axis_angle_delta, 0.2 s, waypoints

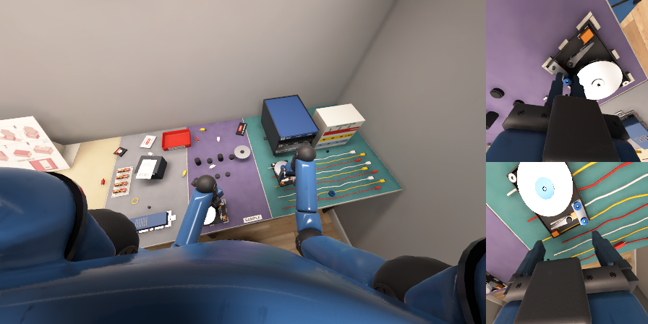R 491 -181 74, 0 1 -100, 8 -100 -1, 94. L 326 180 34, 0 -1 -100, -81 58 0, 19. Base. Camera 98 10 821, 52 7 -85, 14 -99 0

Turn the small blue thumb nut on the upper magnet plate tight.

left position: 0.0 0.0 0.0; rotation: 0.00 0.00 1.00 28.0
base: 0.0 0.0 0.0
